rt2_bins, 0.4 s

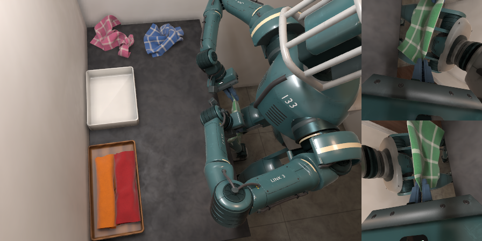R 158 -125 101, -56 45 -69, 78 1 -63, 5. L 185 19 128, -61 -6 -79, -79 1 61, 3. Camera 511 372 1063, -12 -40 -91, -99 15 6

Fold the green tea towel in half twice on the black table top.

0 125 128 108 128 137 128 246 125 128 108 128 136 128 255
